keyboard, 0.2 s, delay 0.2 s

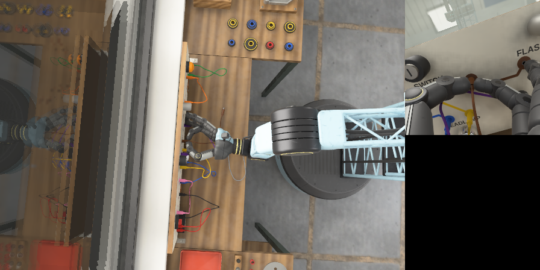R -50 1294 92, -99 -1 12, 11 36 92, 4, tips 0 -16 158, 30 94 177, 0 12 162, -30 95 176. Base. Camera 1467, 1 100 9, 100 -1 0

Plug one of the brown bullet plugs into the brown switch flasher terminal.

> d8 r3 q2 l5 z8 thumb 0 -5 0 index 0 6 -3 middle 0 5 -1 ring 0 6 -3
